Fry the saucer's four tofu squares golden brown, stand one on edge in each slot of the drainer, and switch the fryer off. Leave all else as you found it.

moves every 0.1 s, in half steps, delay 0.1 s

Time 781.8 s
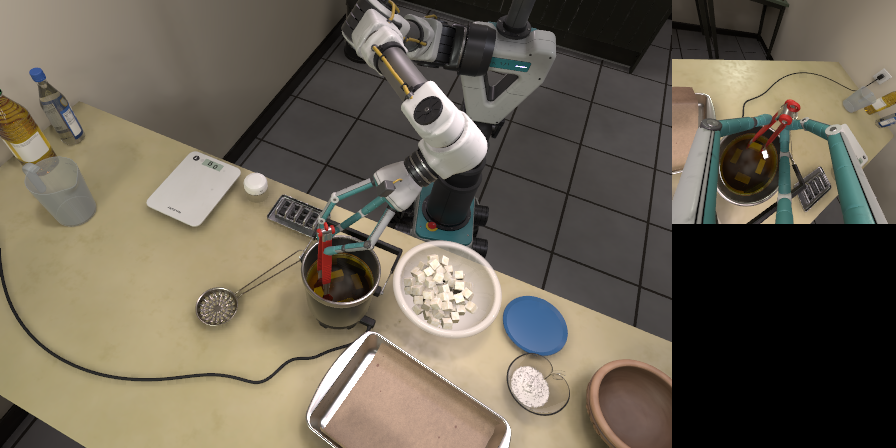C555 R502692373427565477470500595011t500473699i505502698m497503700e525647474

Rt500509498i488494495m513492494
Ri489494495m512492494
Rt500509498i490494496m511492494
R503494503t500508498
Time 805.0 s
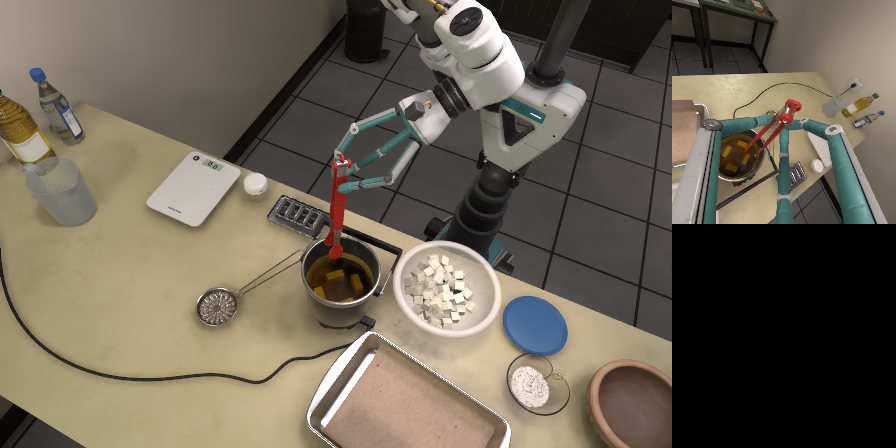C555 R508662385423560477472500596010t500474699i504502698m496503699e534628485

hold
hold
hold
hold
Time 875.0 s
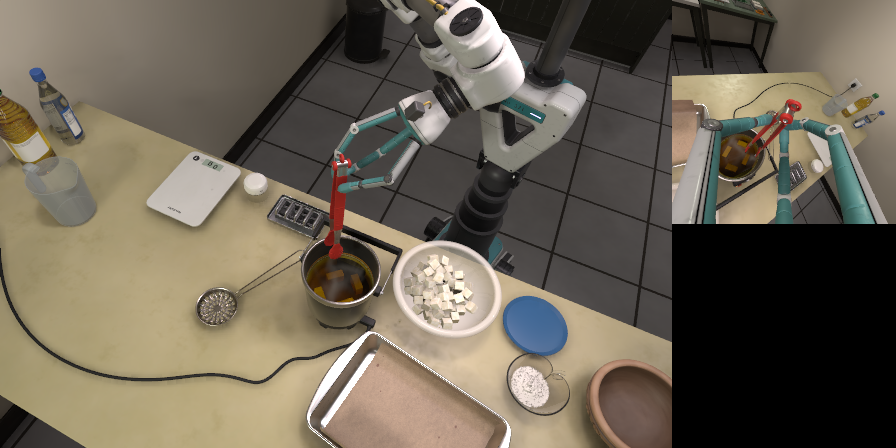C555 R508662385423560477472500596010t500474699i504502698m496503699e534628485

hold
hold
hold
hold
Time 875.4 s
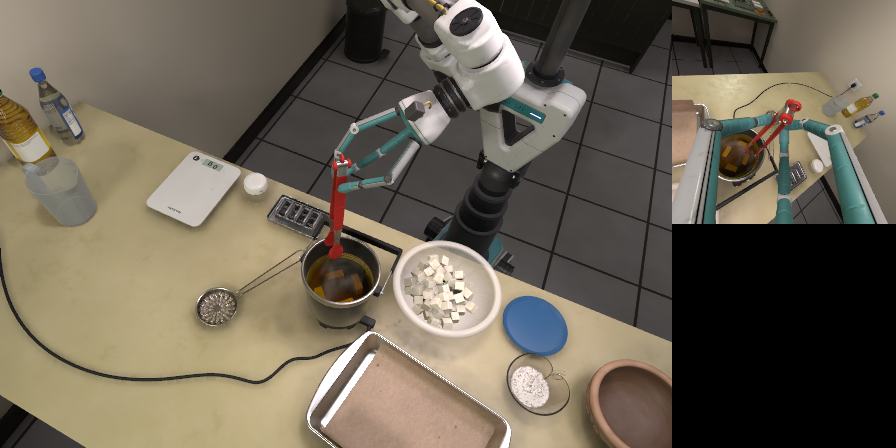C555 R508662385423560477472500596010t500474699i504502698m496503699e534628485

hold
hold
hold
hold
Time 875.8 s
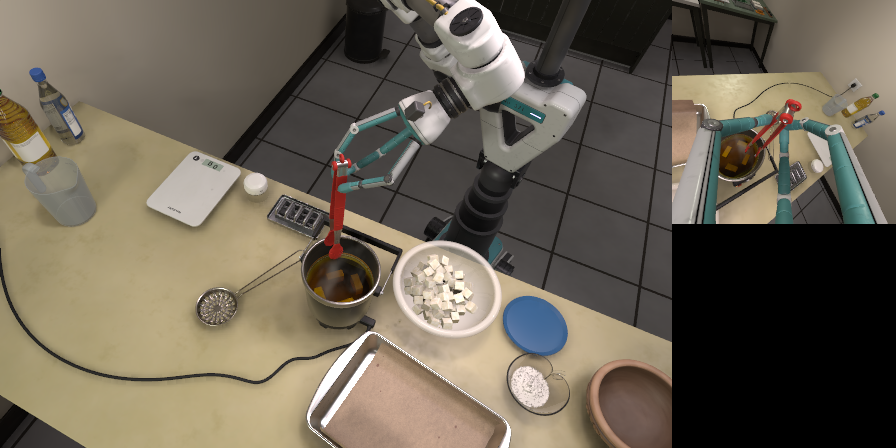C555 R508662385423560477472500596010t500474699i504502698m496503699e534628485

hold
hold
hold
hold
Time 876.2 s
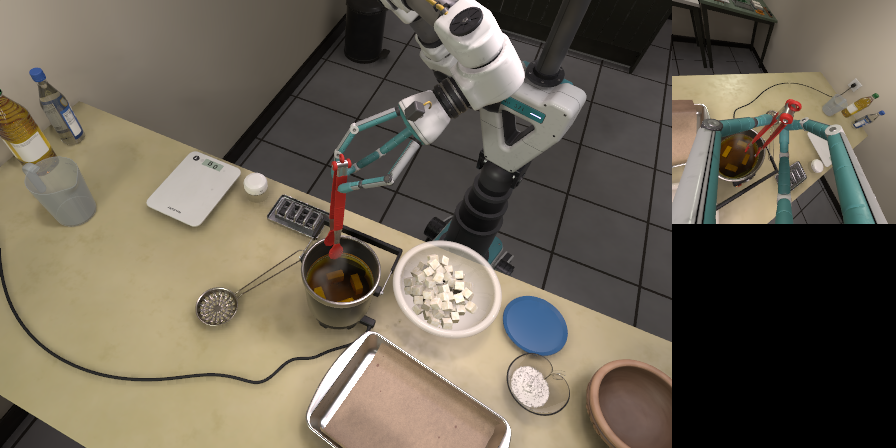C555 R508662385423560477472500596010t500474699i504502698m496503699e534628485

hold
hold
hold
hold
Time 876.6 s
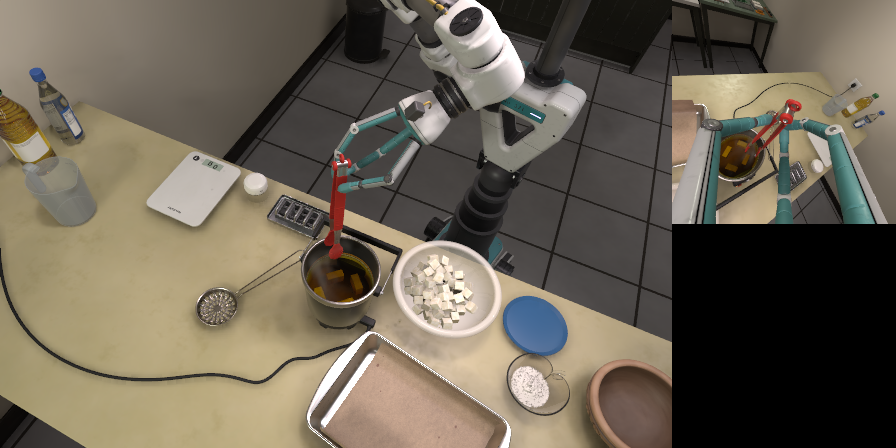C555 R508662385423560477472500596010t500474699i504502698m496503699e534628485

hold
hold
hold
hold
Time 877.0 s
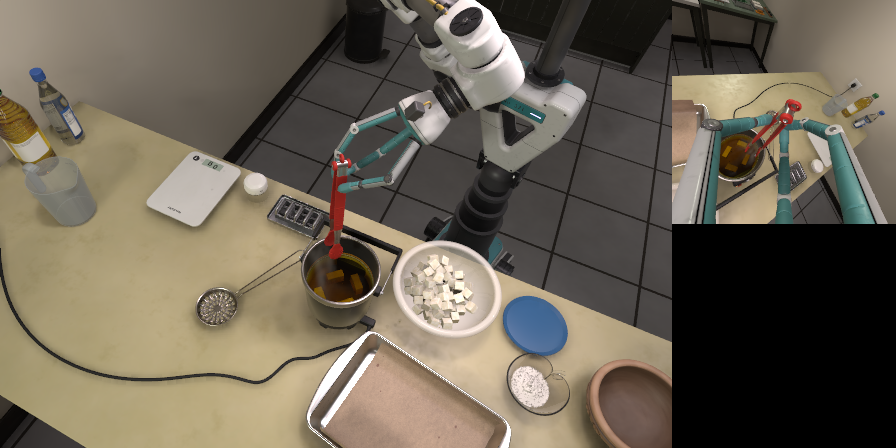C555 R508662385423560477472500596010t500474699i504502698m496503699e534628485

hold
hold
hold
hold
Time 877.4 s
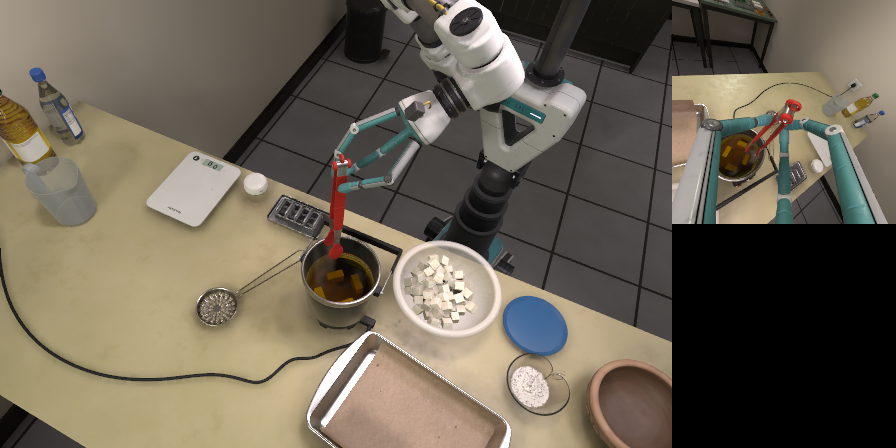C555 R508662385423560477472500596010t500474699i504502698m496503699e534628485

hold
hold
hold
hold
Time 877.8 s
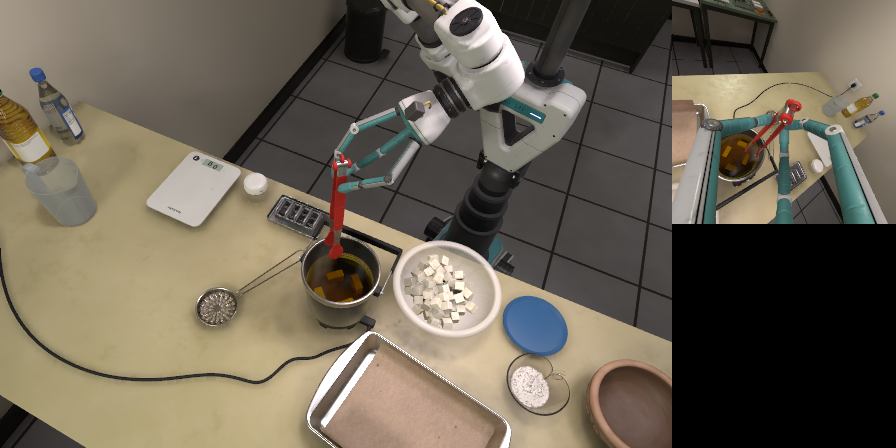C555 R508662385423560477472500596010t500474699i504502698m496503699e534628485

hold
hold
hold
hold
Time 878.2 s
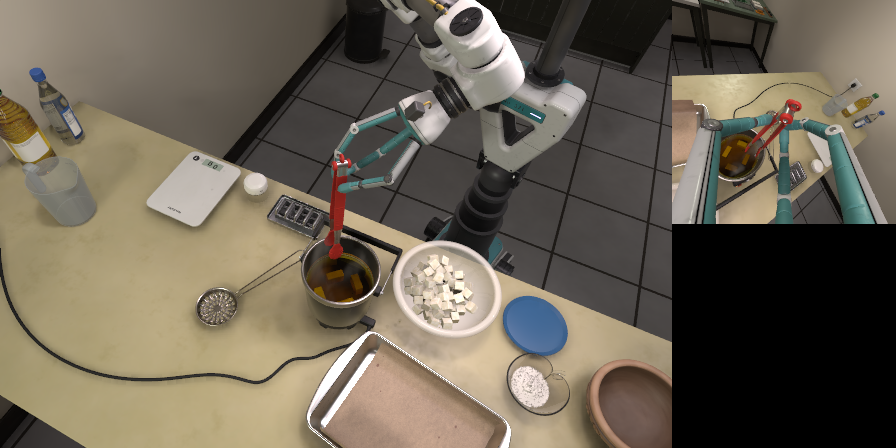C555 R508662385423560477472500596010t500474699i504502698m496503699e534628485

hold
hold
hold
hold
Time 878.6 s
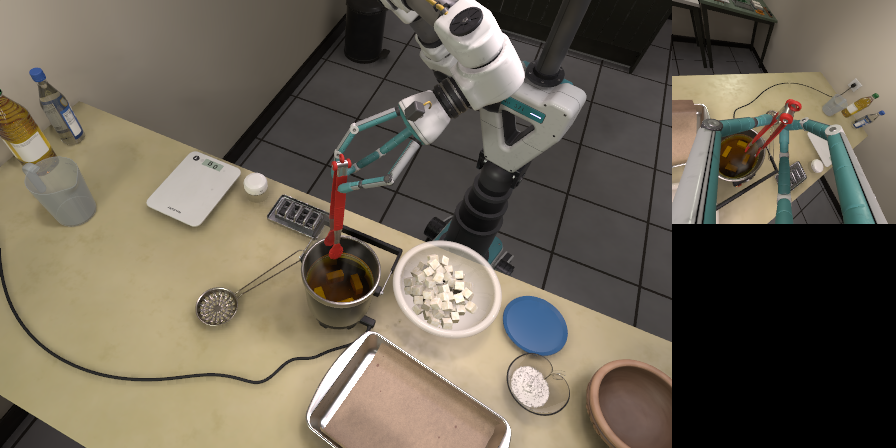C555 R508662385423560477472500596010t500474699i504502698m496503699e534628485

hold
hold
hold
hold
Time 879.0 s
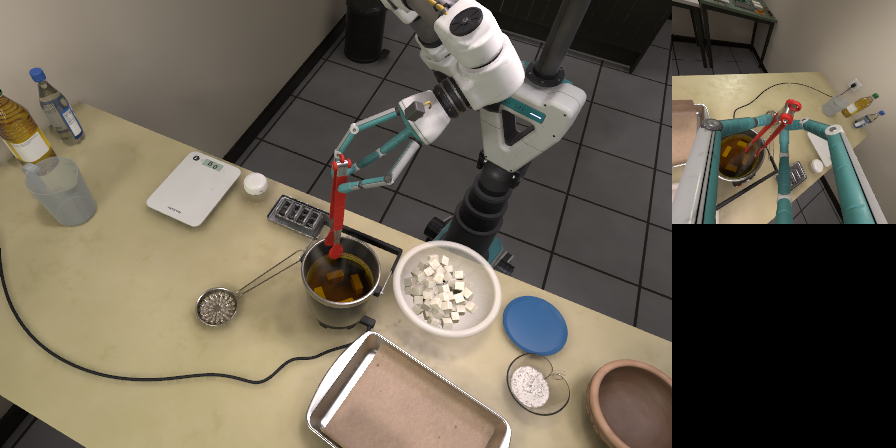C555 R508662385423560477472500596010t500474699i504502698m496503699e534628485

hold
hold
hold
hold
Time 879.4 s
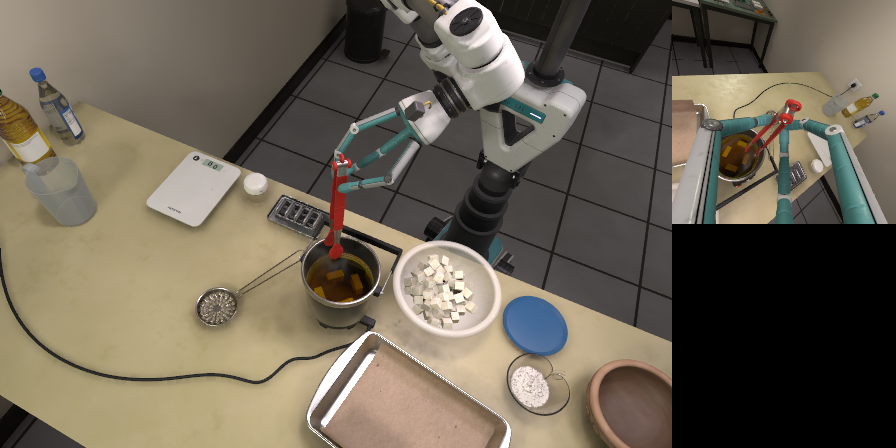C555 R508662385423560477472500596010t500474699i504502698m496503699e534628485

hold
hold
hold
hold
